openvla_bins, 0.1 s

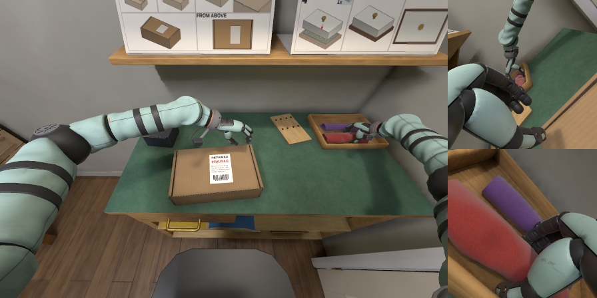R 579 -52 693, 0 56 83, 0 -83 56, 41, tips 13 12 105, 18 66 105, 3 66 106. L 61 -26 519, 39 56 73, -92 27 29, 29, tips 12 -19 104, 18 -60 105, 3 -60 105. Base. Head 0 43. Camera 537, 0 -62 -79

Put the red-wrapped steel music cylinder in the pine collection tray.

128 128 128 128 128 128 129 128 128 128 128 128 128 128 128 128 128 128 128 128 128 128 91 128 128 128 128 128 128 128 128 128 128 128 128 128 128
